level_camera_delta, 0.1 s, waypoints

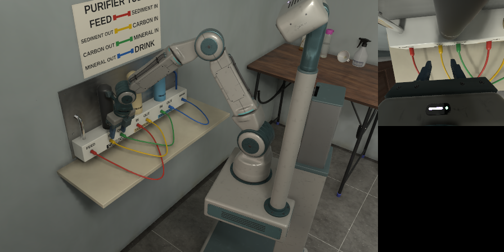R -282 800 1153, -26 94 21, 63 0 78, 48. Base. Camera 928, 1 55 83, 100 -1 0

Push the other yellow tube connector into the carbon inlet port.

R520464482499500500499 B500500500
